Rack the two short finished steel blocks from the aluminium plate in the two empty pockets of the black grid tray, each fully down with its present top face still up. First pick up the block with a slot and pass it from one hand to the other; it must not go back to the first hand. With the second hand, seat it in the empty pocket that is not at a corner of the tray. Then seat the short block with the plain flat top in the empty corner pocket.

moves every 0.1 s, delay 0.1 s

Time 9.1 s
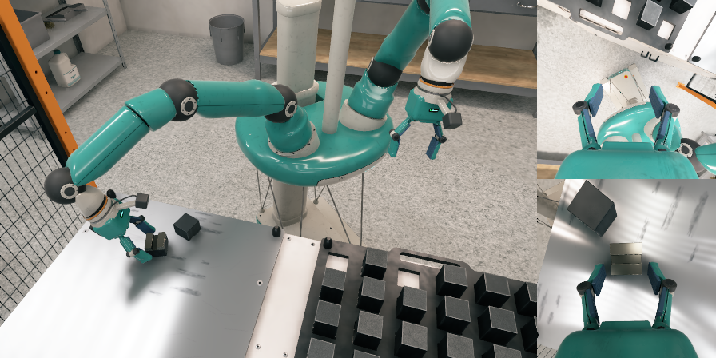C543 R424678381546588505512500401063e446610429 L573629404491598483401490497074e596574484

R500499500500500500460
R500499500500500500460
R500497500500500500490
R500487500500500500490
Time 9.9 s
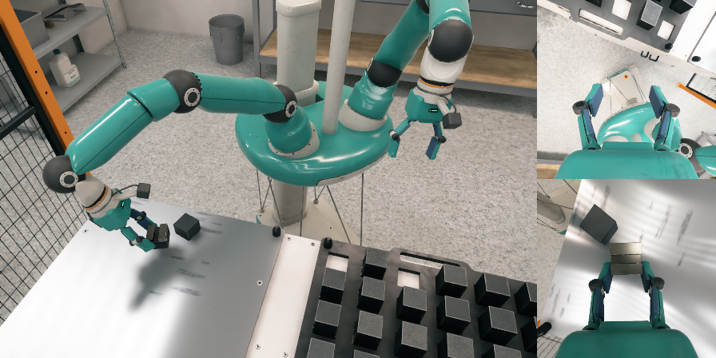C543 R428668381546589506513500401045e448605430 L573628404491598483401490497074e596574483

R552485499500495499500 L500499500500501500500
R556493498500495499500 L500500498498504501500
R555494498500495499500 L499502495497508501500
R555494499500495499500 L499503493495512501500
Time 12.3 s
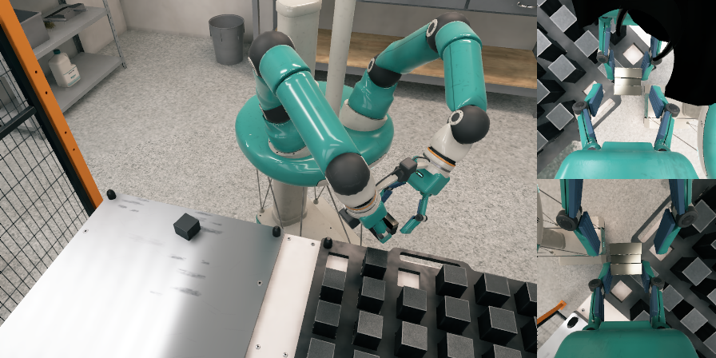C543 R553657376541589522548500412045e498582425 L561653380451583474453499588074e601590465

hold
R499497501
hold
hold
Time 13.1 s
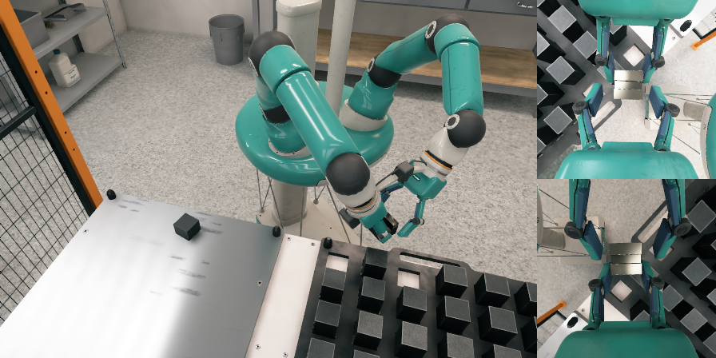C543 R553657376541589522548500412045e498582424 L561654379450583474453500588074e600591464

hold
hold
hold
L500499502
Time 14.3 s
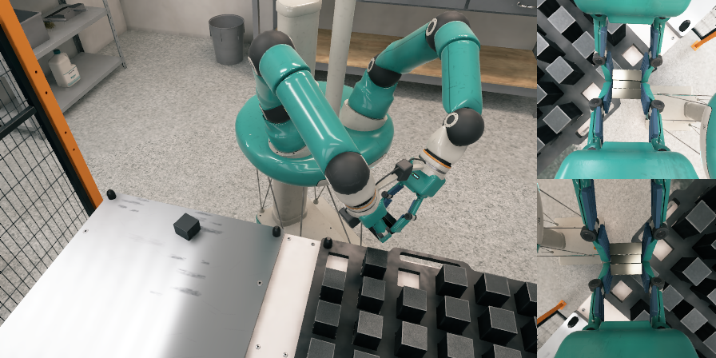C543 R553657376541589522548500412045e498582425 L561654380450582473453500588045e600589466

L500498501500500500490
hold
hold
hold
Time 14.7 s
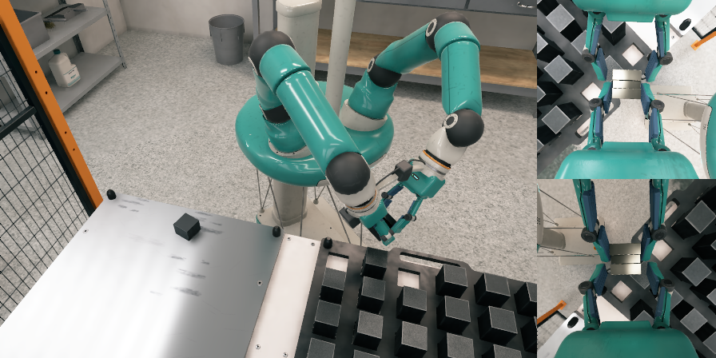C543 R553657376541589522548500412065e498582425 L561655380451583473453500588045e600590465

R498497500500500500509
R494489499
R488480497500501500500 L501497501499499500500
R475477498500504502500 L510497505499497500500
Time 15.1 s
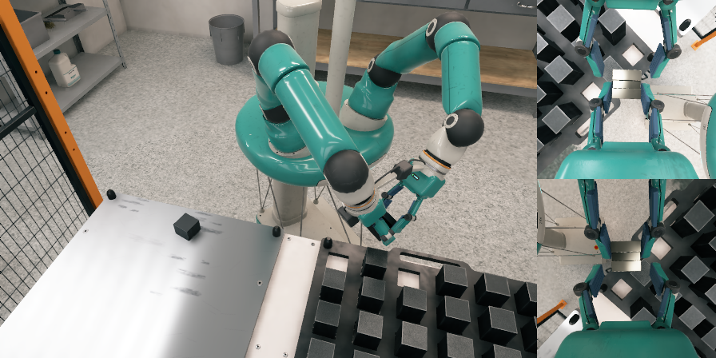C543 R551654375541589522548500412074e498582425 L561655380451583473453500588045e600590465

R461481501500508504500 L519497507500495500500
R453491507501511505500 L518497500500490501500
R449500510501513506500 L512498491500484500500
R447506511501514507500 L507498486500481500500
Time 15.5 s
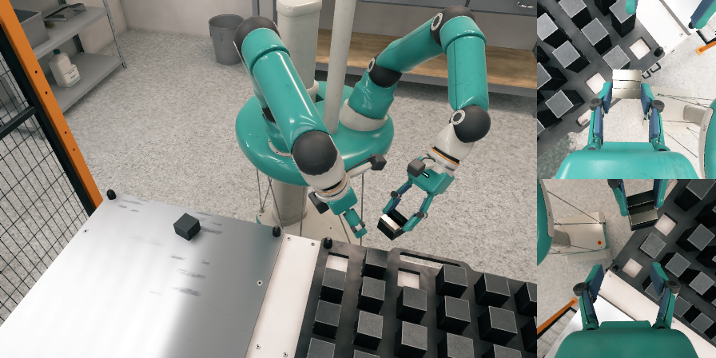C543 R535648377538591517536503407074e491578431 L567655381454582467443500582045e603587468

R447506512500514507500 L506498485500481500500
R448506512500514507500 L507499485500481500500
R448506512501514508500 L507498484499481500500
R447506511501514508500 L507498484499481500500
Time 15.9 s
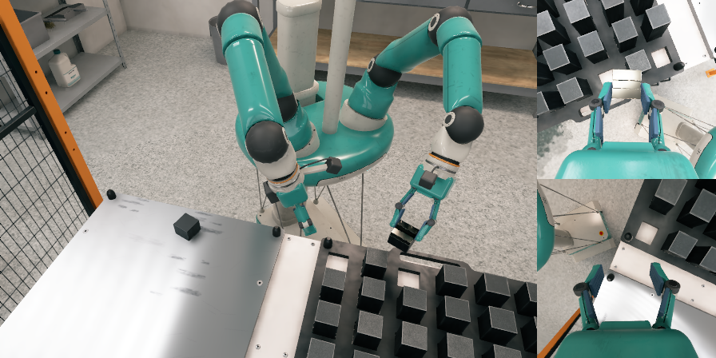C543 R512652381532594510515506401074e482574441 L570656374465583456422500563045e602587468

R447506511500514508500 L507498485499480501500
R448505512500514507500 L507499485500480501500
R448505512501514507500 L506503486500482500500
R447506511501514508500 L504515490499487500500
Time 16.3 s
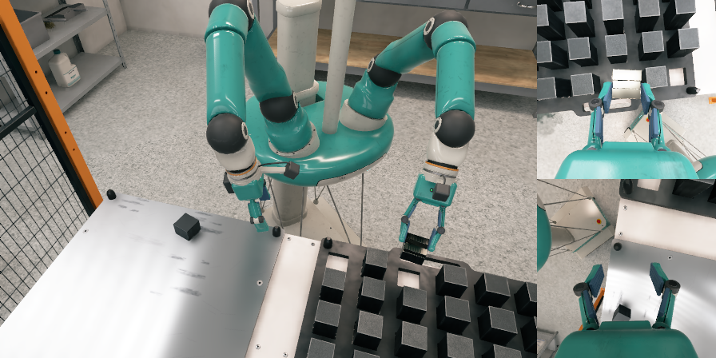C543 R490655386524597505493507400074e477571449 L573656367479583448407500538045e599589466

R447507511501514508500 L502526495499492500500
R447506512501514508500 L502526499500496500500
R447506511500515508500 L501518500
R448508511500515508500 L500507501
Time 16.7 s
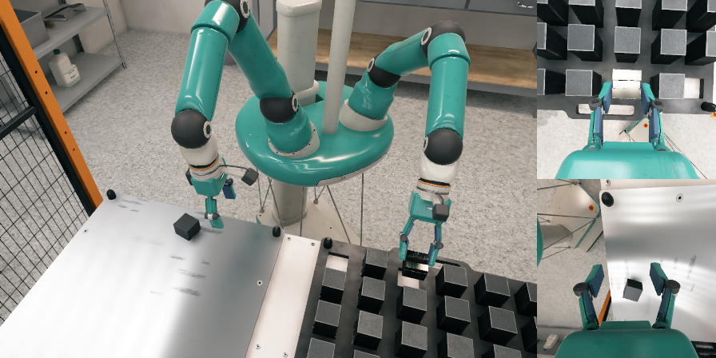C543 R467658391515599502472506404074e474571453 L574667364485583446404500528045e597593462

R450511511501515508500
R459518509501514508500
R469523506500513507500 L500497501
R483522504500510505500
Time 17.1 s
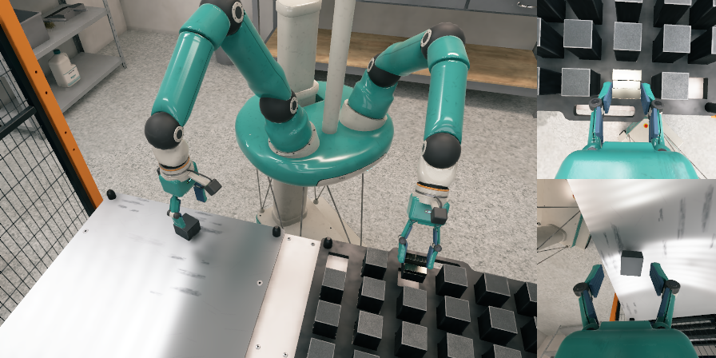C543 R448665395505600501451503413074e472572453 L574668364485583446404500528045e597594461

R493517502500507504500
R498509501
hold
hold
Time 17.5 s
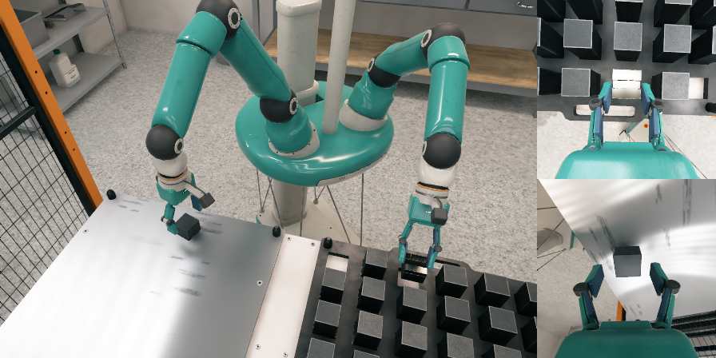C543 R445671395500600501444501417074e470574451 L574668364485583446404500528045e598594461

hold
hold
hold
L500496501
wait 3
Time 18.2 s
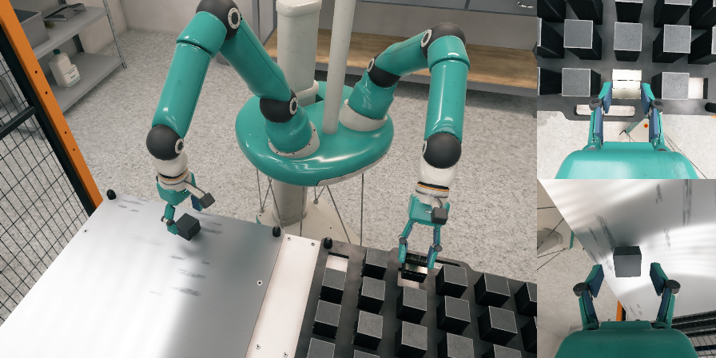C543 R445671395500600501444501417074e470574451 L574668364485583446404500528045e598594461

R500505500 L500503500499500500500
R500510500 L500509500
R500512500 L500512501
R499509499499499500500 L500509501
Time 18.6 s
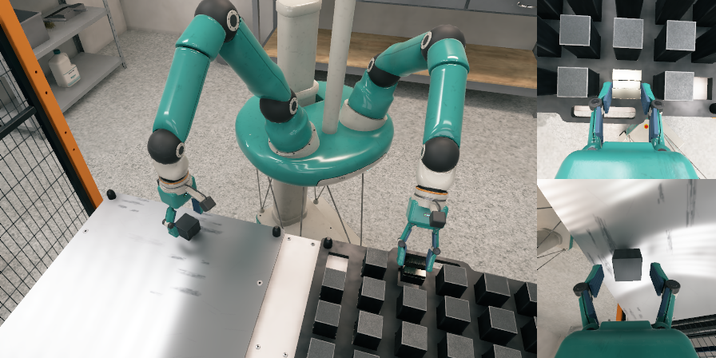C543 R445674395500600501444501417074e469574449 L574672364485583446404500528045e598595460

R499504500 L500508501
L499508501
R500499501 L499507501499500501500
L500505501
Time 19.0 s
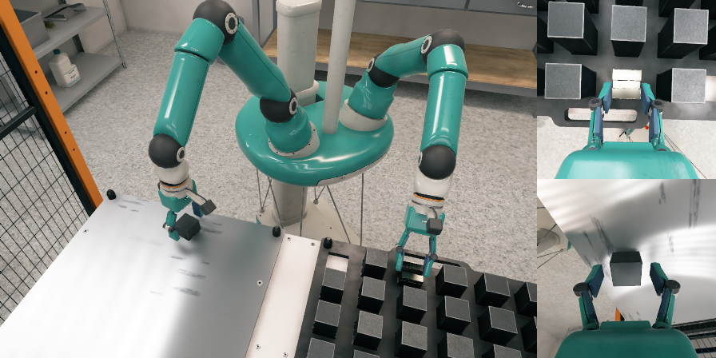C543 R445676395500600500445500417074e469575448 L574676364485583446404500528045e598597459

hold
L500498501
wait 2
R500499501500500500460 L500498501500500500512
R500499501500500500460
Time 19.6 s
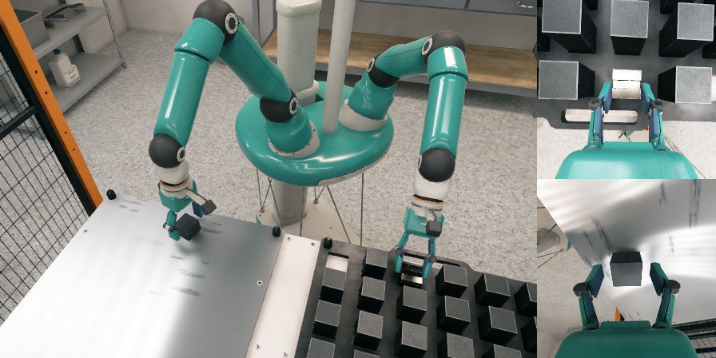C543 R445676395500600500445500417074e469575448 L574678364484582446404500528045e598598459

R500499501500500500460
hold
R499498500500500500460 L499499501
R499499500500500500460
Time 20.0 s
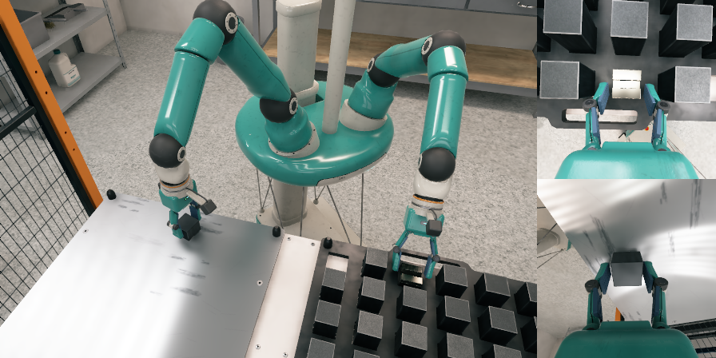C543 R445676395500600500445500417046e469575448 L574678364484582446404500528057e598598459

R500499500500500500490
R500499500500500500490
R500492500500500500490 L501494504
R500480500 L503486510
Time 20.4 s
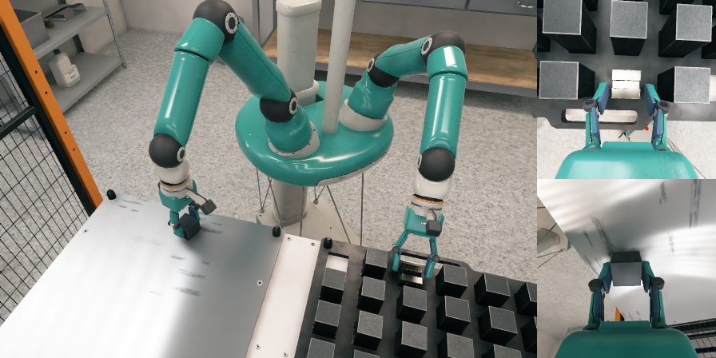C543 R445676395500600500445500416045e469575448 L574677364484582446404500528057e598598459

R506467499500503500500 L507474517
R517456497500507500500 L513466523
R529461494500512500500 L522464525
R540476490500516500500 L532468524
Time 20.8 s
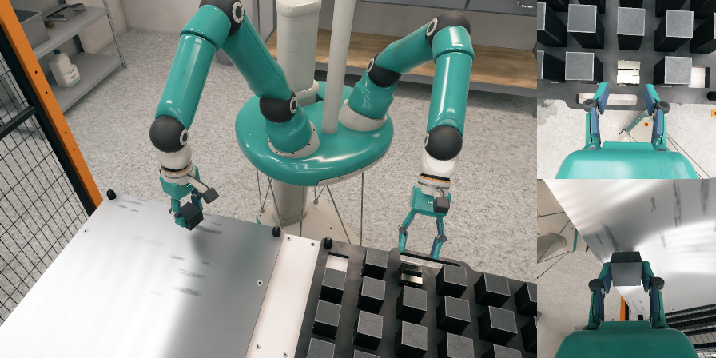C543 R450663394500600500439500421045e472572453 L578666371484582445404500528057e601590466

R546490488500519500500 L536472521
R548495488500519500500 L537476518
R548496489499519499500 L531481514
R548496489499519499500 L521486510
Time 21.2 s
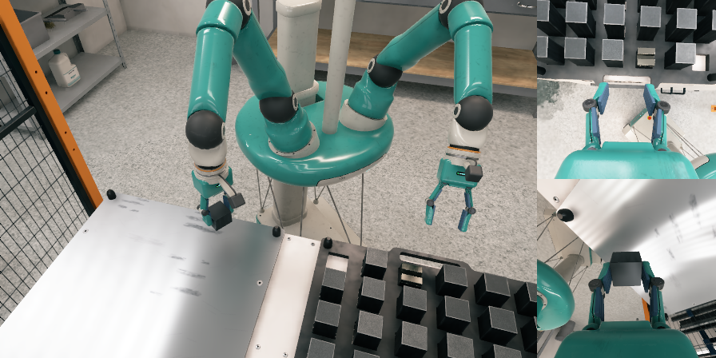C543 R469659389499600501420500440045e475570454 L593655380484582445404500528057e609581477

R547496488500520499500 L511492506
R547496488500520499500
R547496488500520499500 L501499501
R548496488500519499500
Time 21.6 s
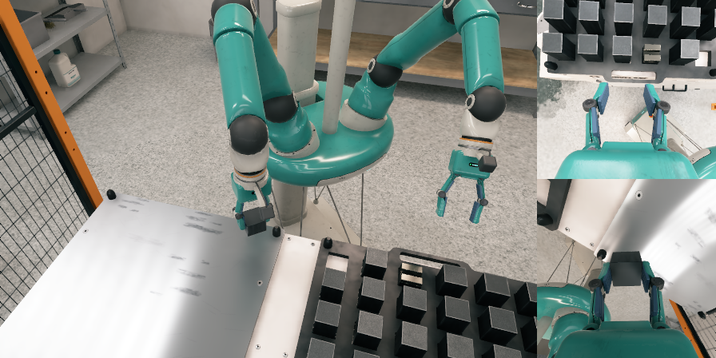C543 R490658384500600500406500465045e479571449 L597653382484582446404500528057e612579481

R548496488500519499500
R548496488499520500500
R547496489499520500500
R547496489500519499500
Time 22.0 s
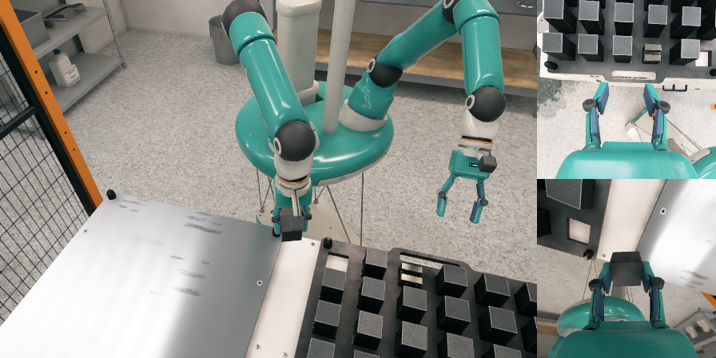C543 R510658378499600500400499493045e485573442 L597653382484582446404500528057e612579481

R547496488500519499500
R546498488500519499500
R539507491500516500500
R525520495499510500500 L500498501
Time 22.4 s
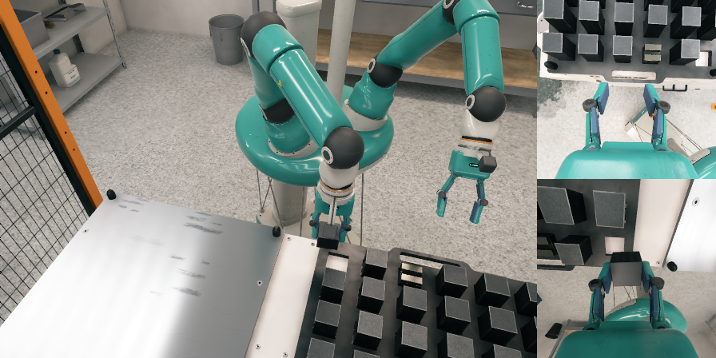C543 R530658373500600501402500521045e494576433 L598653382484582446404500528057e612579481

R512525497499505499500
R503521499
R499513501
hold
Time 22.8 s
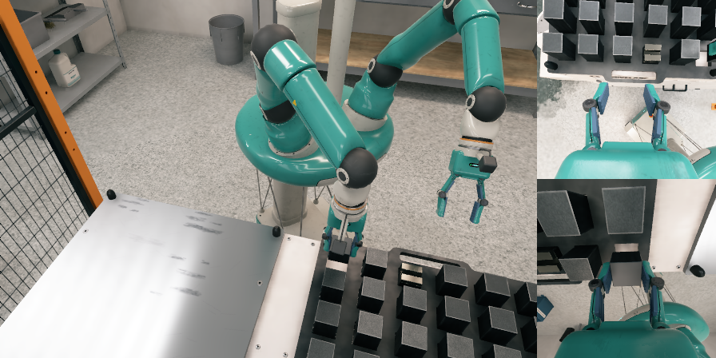C543 R535669371500600500404500528045e499580427 L598653382484582446404500528057e612579481

hold
R500496501
hold
hold
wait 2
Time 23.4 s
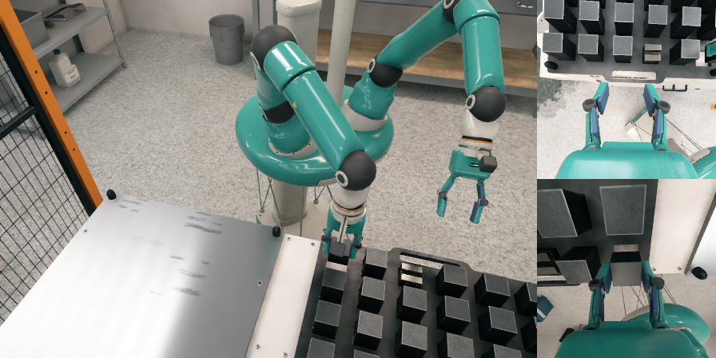C543 R535669372500600500404500528045e499580427 L598653382484582446404500528057e612579481

hold
L499500501
hold
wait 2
R500503501500501500500
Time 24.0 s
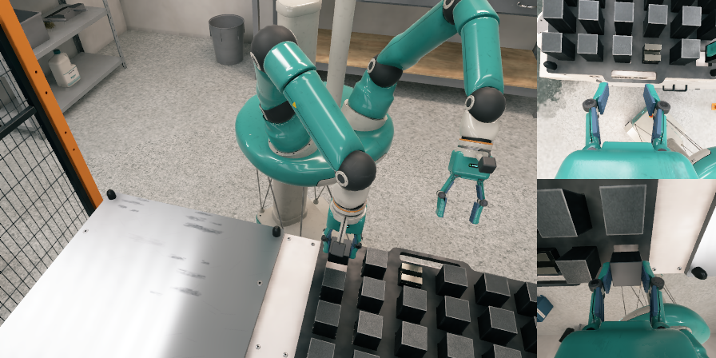C543 R535669372500600500404500527045e499580427 L597653382484582446404500528057e612579481

R500509501501501501500
R500512501
R500509500500500500500
R499508501
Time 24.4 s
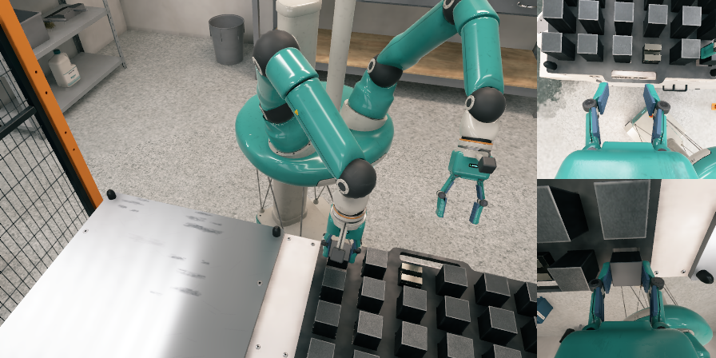C543 R535674372499600501404499528045e500582425 L597653382484582446404500528057e612579481

R499507501
R499507501
R500505500
R500501501
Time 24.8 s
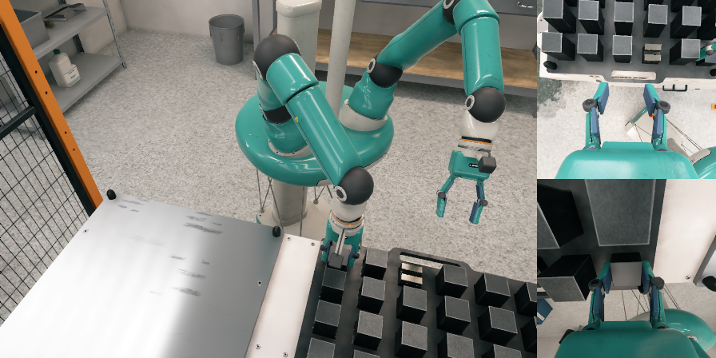C543 R535679372500600501404499528045e501583423 L597653382484582446404500528057e612579481

hold
hold
R500500501500500500512
hold
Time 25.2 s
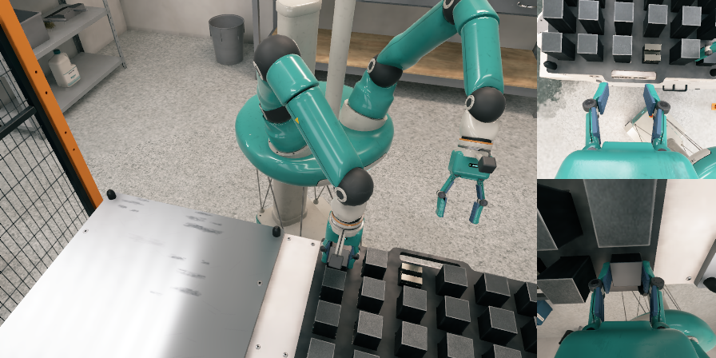C543 R535679371500600500404500528045e501583423 L597653382484582446404500528057e612579481

hold
hold
hold
hold
R499492501
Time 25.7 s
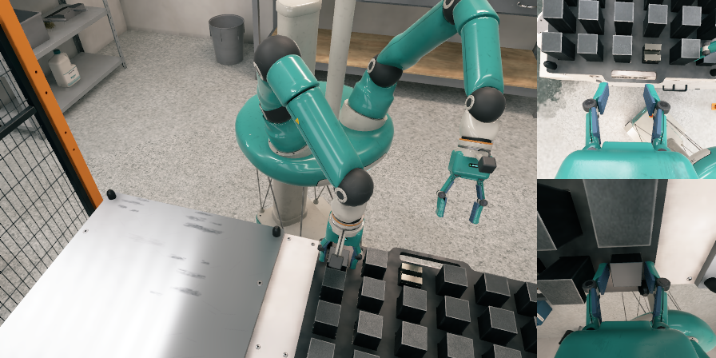C543 R535679372500600500404499528057e501584423 L597653382484582446404500528057e612579481

R499481501
R500467502 L500498501
R501455505
R503450510
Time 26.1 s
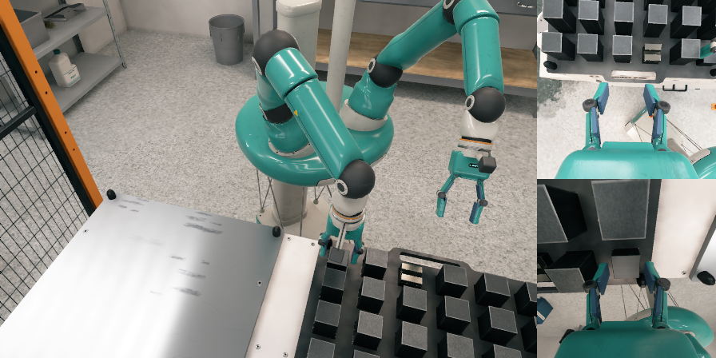C543 R535672372500600500404500528057e500581426 L597653382484582446404500528057e612579481

R504452515
R504461516
R503473512
R502485507501500500500
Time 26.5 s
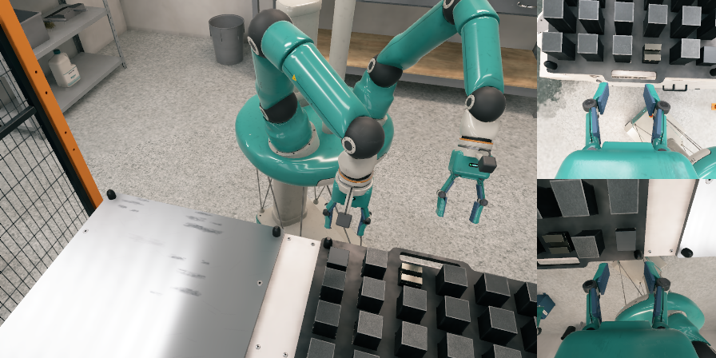C543 R536653377500600500404500528057e498575434 L597653382484582446404500528057e612579481

R501493503
hold
hold
hold
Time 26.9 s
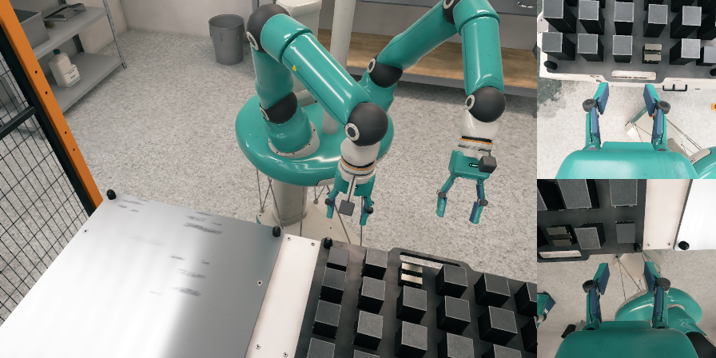C543 R537649379500600501404499528057e497574436 L597653382484582446404500528057e612579481

hold
hold
hold
hold
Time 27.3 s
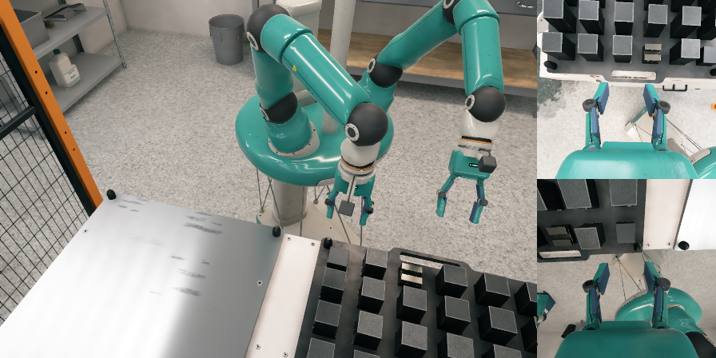C543 R537649379500600501404499528057e497574436 L597653382484582446404500528057e612579481

hold
hold
